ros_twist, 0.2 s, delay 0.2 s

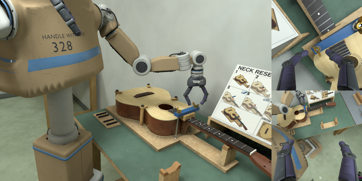R 232 -164 586, 32 46 -83, 69 -71 -13, 126, tips 0 -74 146, 0 74 147. L 484 453 194, 10 4 -99, -88 -46 -11, 49, tips 0 33 146, 0 -32 146. Base. Camera 579 -573 612, -37 86 -35, 91 41 4

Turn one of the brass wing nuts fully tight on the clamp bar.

right_twist: {linear: {x: 0.000, y: 0.000, z: 0.000}, angular: {x: 0.00, y: 0.00, z: 0.00}}
right_gripper: {position: 0.126}
right_thumb: {thumb_x: 0.000, thumb_y: 0.000, thumb_z: 0.000}
right_index: {index_x: 0.000, index_y: 0.000, index_z: 0.000}
left_twist: {linear: {x: -0.001, y: -0.006, z: -0.007}, angular: {x: 0.10, y: 0.02, z: -0.99}}
left_gripper: {position: 0.021}
left_thumb: {thumb_x: 0.000, thumb_y: -0.013, thumb_z: 0.001}
left_index: {index_x: 0.000, index_y: 0.006, index_z: 0.000}
cmd_vel: {linear: {x: 0.000, y: 0.000}, angular: {z: 0.00}}
